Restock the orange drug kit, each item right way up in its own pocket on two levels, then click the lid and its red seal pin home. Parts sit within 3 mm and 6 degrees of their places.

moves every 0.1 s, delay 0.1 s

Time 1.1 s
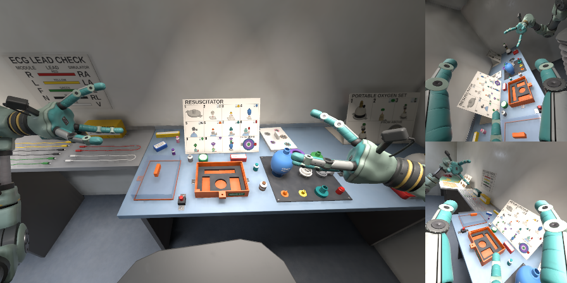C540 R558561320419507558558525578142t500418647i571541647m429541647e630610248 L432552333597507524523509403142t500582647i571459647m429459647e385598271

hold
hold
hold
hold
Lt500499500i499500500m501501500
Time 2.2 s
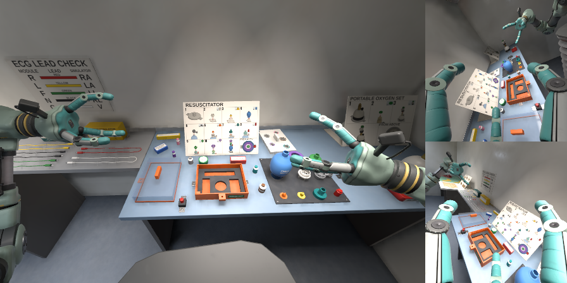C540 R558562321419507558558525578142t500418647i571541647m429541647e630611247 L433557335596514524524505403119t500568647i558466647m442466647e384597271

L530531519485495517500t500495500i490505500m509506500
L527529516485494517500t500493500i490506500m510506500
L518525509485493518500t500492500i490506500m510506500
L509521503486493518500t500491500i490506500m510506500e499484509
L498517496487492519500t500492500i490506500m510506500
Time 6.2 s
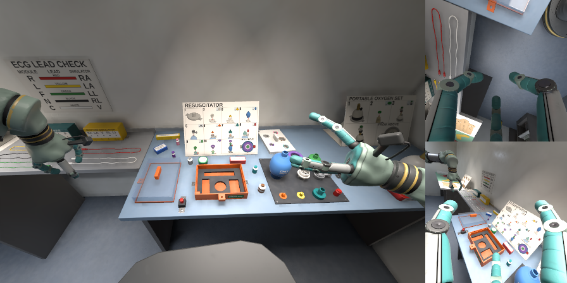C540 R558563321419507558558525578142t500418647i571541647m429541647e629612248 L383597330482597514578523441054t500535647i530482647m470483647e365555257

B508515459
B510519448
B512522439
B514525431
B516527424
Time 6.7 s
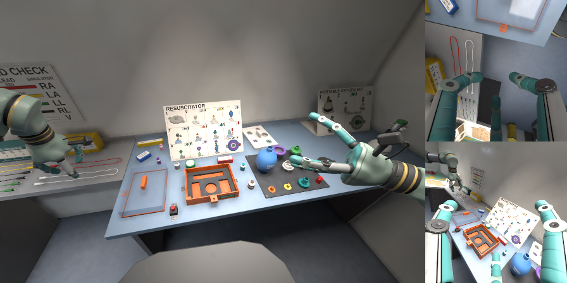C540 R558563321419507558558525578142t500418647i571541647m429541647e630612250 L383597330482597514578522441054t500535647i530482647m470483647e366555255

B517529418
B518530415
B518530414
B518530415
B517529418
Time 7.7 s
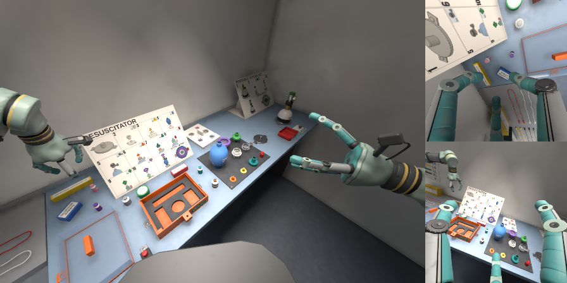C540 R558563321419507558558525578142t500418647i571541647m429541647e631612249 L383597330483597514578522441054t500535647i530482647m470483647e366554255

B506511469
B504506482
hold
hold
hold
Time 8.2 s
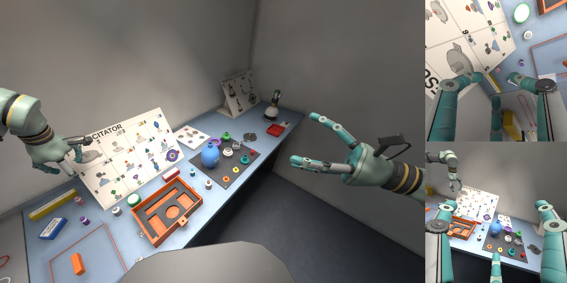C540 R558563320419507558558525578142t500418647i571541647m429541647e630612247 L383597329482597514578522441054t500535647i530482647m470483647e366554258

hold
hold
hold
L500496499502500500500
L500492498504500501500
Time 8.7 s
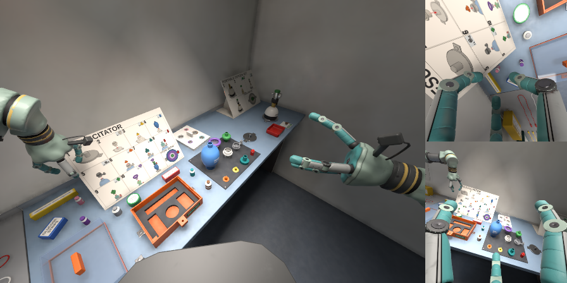C540 R558563321419507558558525578142t500418647i571541647m429541647e630612247 L383597330482597514578522441054t500535647i530482647m470483647e366555258

L498484495507500502500
L494482491510501504500
L483495482512501506500
L470516474513500507500
L460534470510500508500
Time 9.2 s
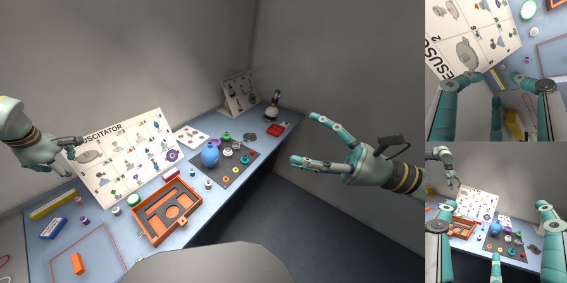C540 R558563321419507558558525578142t500418647i571541647m429541647e629612247 L380593326477594526576534444054t500535647i530482647m470483647e363554252

L455541473508500508500
L455543481505500507500
L454545488502499506500
L454546497499499504500
L454546504496499501500
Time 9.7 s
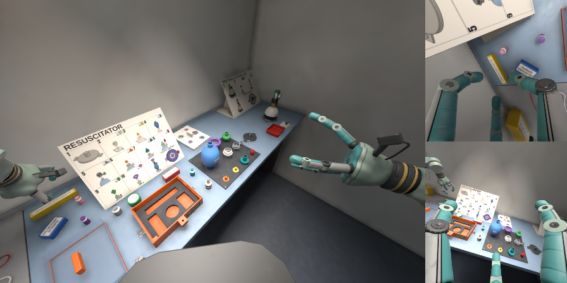C540 R558563321419507558558525578142t500418647i571541647m429541647e630612248 L360612318467588534572547448054t500535647i530482647m470483647e359559231

L455546511494499498500
L456544516492499495500
L460541520491500493500
L465535521490500492500
L475528519490500492500
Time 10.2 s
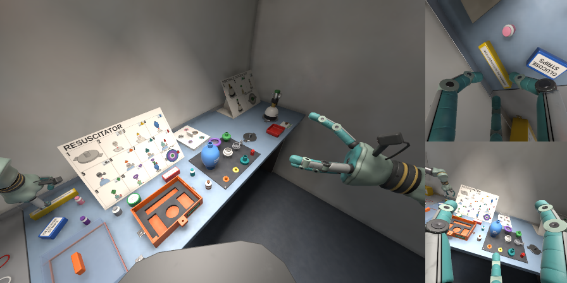C540 R558563321419507558558525578142t500418647i571541647m429541647e630612247 L341632323472593524575536445054t500535647i530482647m470483647e360565237

L483520514491500493500
L491512508494500494500
L496506503496499496500
hold
L501500499
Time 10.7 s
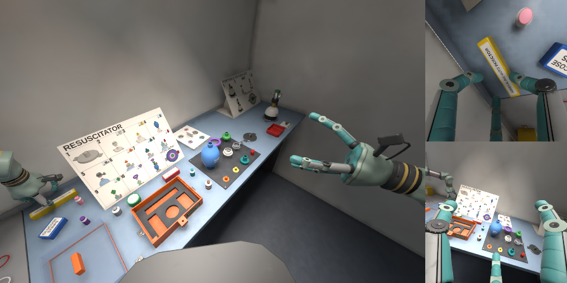C540 R558563321419507558558525578142t500418647i571541647m429541647e630612247 L335640328482597514578522442054t500535647i530482647m470483647e365570252

hold
hold
L501503500
L502508500
L502515500500501500500
L501518500
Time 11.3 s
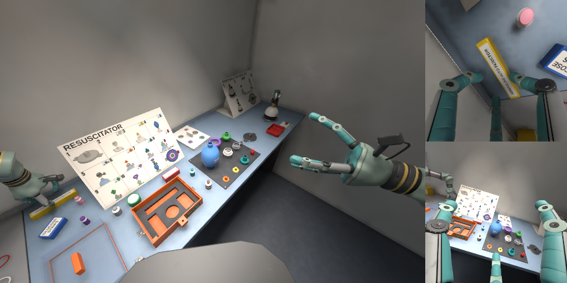C540 R558563321419507558558525578142t500418647i571541647m429541647e630612247 L335642328482597513578522442054t500535647i530482647m470483647e365571253

L501517500
L501513500
L501506499
hold
hold
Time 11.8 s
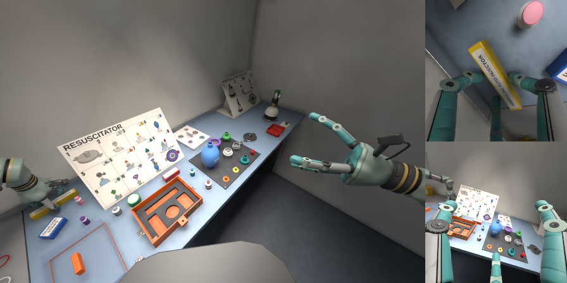C540 R558563321419507558558525578142t500418647i571541647m429541647e630612247 L335648328482598513578522441054t500535647i530482647m470483647e366574255

hold
Lt500495500i496503500m504502500
Lt500488500i489506500m511506500
L501499499t500495500i497502500m503502500
Lt500496499i494504498m506504498
Lt500495498i494504497m506504497
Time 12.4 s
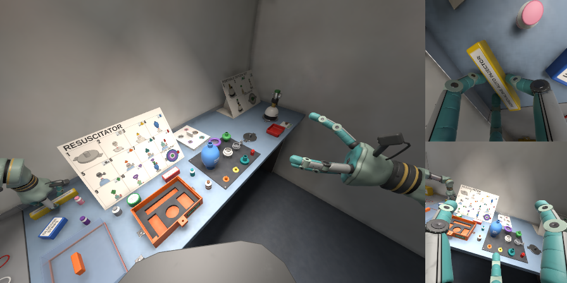C540 R558563321419507558558525578142t500418647i571541647m429541647e630612247 L335649328482597513578522441039t500527647i524486647m476486647e366574254

L501497499m507504498
L501493499
L501487499
L501476499
L504466496
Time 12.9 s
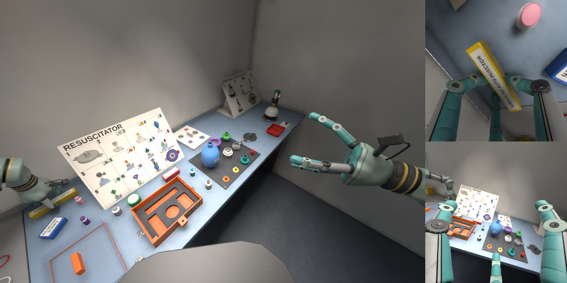C540 R558563321419507558558525578142t500418647i571541647m429541647e630612247 L336647328482597513578522441033t500527646i520487645m480487646e366573254

L517462486
L531465473500501500500
L544473463
L551479460500502500500
L556485461
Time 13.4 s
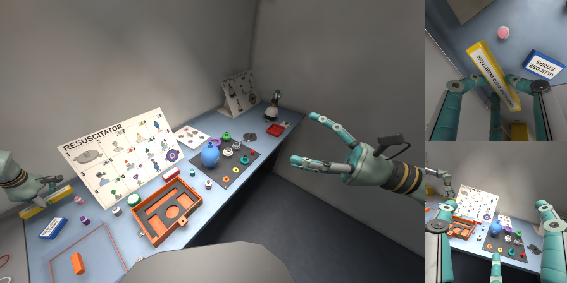C540 R558563320419507558558525578142t500418647i571541647m429541647e630612247 L344634321482597514577523441033t500527646i520487645m481487646e362566243

L558488464
L560489468499501500500
L562490471
L565492476500502499500
L566493482500501499500
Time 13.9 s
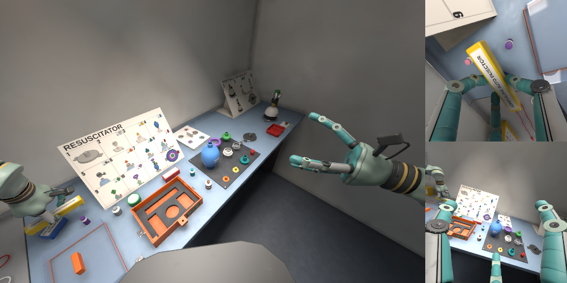C540 R558563321419507558558525578142t500418647i571541647m429541647e630612247 L369629307481597514576523439033t500527646i520487645m481487646e359562232

L567495490
L568497497499501499500
L568500505
L567501512
L565503519500501500500
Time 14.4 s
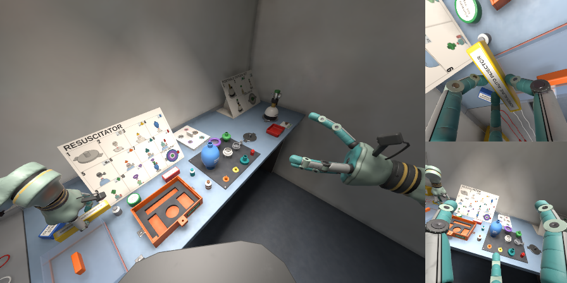C540 R558563321419507558558525578142t500418647i571541647m429541647e629612248 L398627304482597514575523438033t500527646i520487645m481487646e361566243

L562505524
L560507530500501500500
L557508534500501499500e540507563
L555510538e542502559
L551512539501502499500e544496554
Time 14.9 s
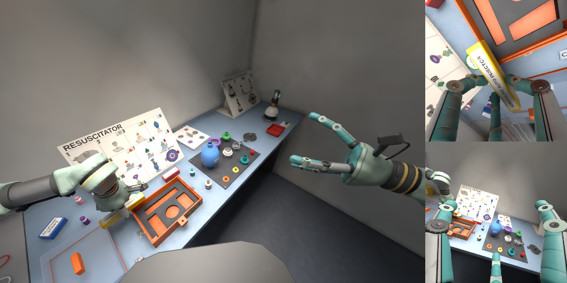C540 R558563321419507558558525578142t500418647i571541647m429541647e629612247 L425630315483597514574522437033t500527646i520487645m481487646e374572272

L546514538e544498547
L540516534e541499539
L530518527e532505527
L520519518500501500500
L510517510
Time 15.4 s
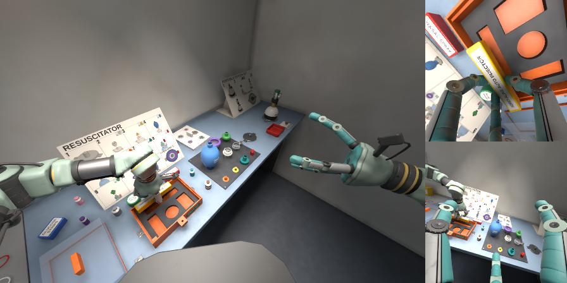C540 R558563320419507558558525578142t500418647i571541647m429541647e629612247 L444637332483597514573522436033t500527646i520487645m481487646e391571292

L503513504
L500508500
hold
hold
hold
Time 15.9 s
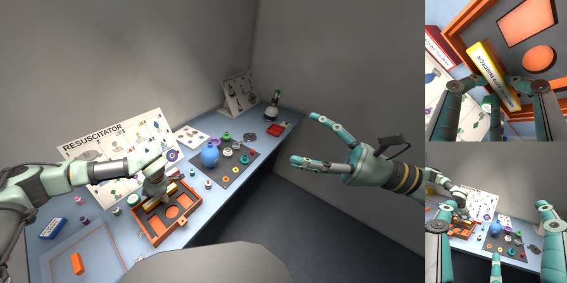C540 R558563320419507558558525578142t500418647i571541647m429541647e629612247 L446643335483597514573522435033t500527646i520487645m481487646e395575294

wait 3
L499498499
hold
hold
L500500497504500501500
L500501496507500502500e501498501
L501503495e502497502
L500503497e501495502
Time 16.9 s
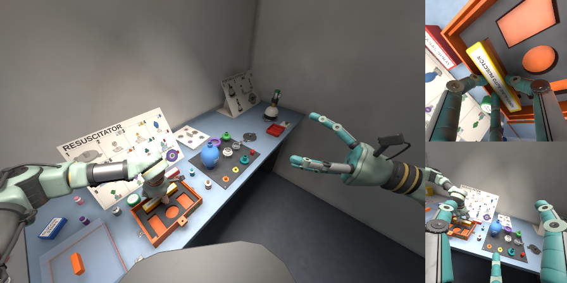C540 R558563320419507558558525578142t500418647i571541647m429541647e629612247 L446643334481596519572526436033t500527646i520487645m481487646e394575293

L500503496501500501500e503496503
L499503495500500500500e502496502
L499503496498500499500e500496501
L498504499496500497500e499497500
L498504501495500496500
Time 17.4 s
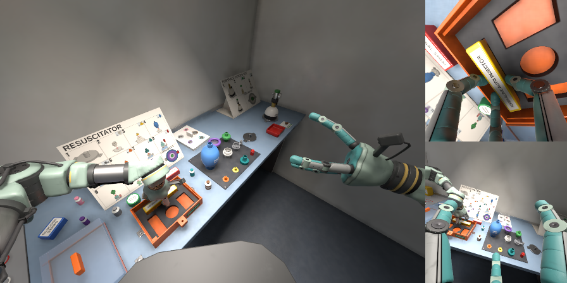C540 R558563320419507558558525578142t500418647i571541647m429541647e629612247 L447645333481596519572527436033t500527646i520487645m481487646e395572294

L498504502494500495500
L498502501
hold
hold
hold
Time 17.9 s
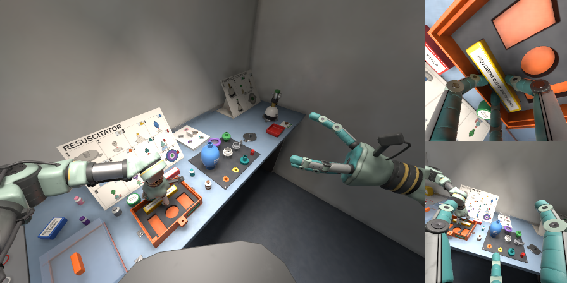C540 R558563320419507558558525578142t500418647i571541647m429541647e629612247 L446647334486598514574519435033t500527646i520488645m481487646e394573294

hold
hold
L499500499
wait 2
Lt500498500i499501500m501501500
L499499500t500501500i500501500m500501500
L499497500t500502500i501499500m499499500
L499495499t500503500i503499500m497499500
L499491499500500500500t500503500i504498500m497498500
L498487497i503498500m497498500
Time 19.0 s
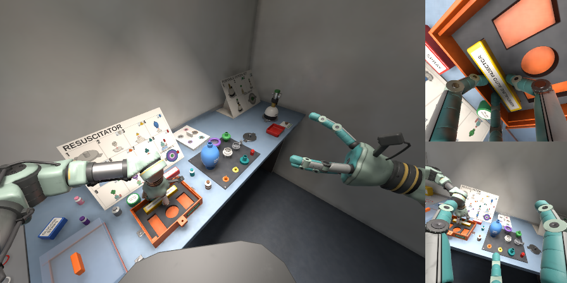C540 R558563321419507558558525578142t500418647i571541647m429541647e629612247 L446646334486598513574519435036t500529647i521487645m480487646e394572294

L494481491501496499500i503499501m496498501
L488478482502492497500i503499501m496499501
L480478473504486495500
L473482467505483493500m498500500
L468487464506480493500
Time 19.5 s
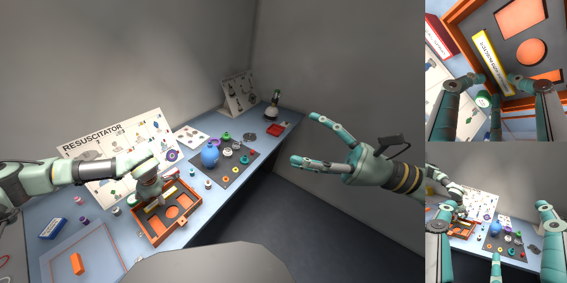C540 R558563320419507558558525578142t500418647i571541647m429541647e629612247 L443639329488598514579519441044t500531647i525485646m475485647e388569289

L465490464506478493500
L464492466505477494500i501500500
L463493469504477494500
L462494472503477495500
L461495474503477496500
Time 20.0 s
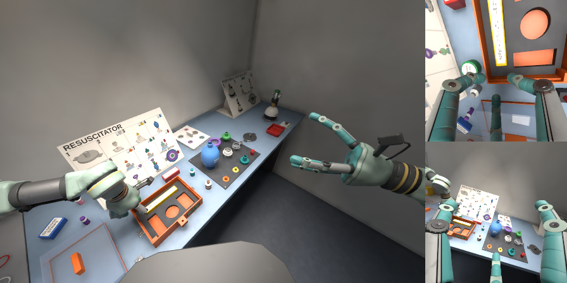C540 R558563321419507558558525578142t500418647i571541647m429541647e629612247 L429635315492598520595514471045t500531647i526485646m474485646e372569270

L460496476502477496500
L459497478502477496500
L458497481502477496500
L458498483501477496500
L457498486500477496500
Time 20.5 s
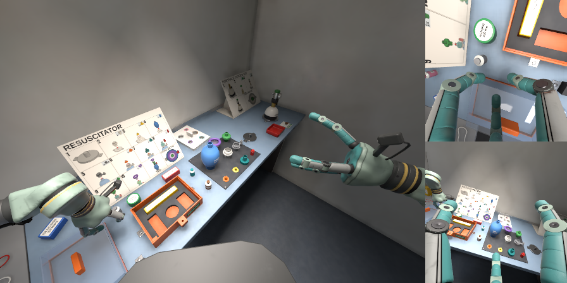C540 R558563321419507558558525578142t500418647i571541647m429541647e629612247 L412633304491597521600508506045t500531647i527485646m474485646e363567248

L457499488500476496500
L456499491499476495500
L456500493499477495500
L455500496498477494500
L455501497497478494500
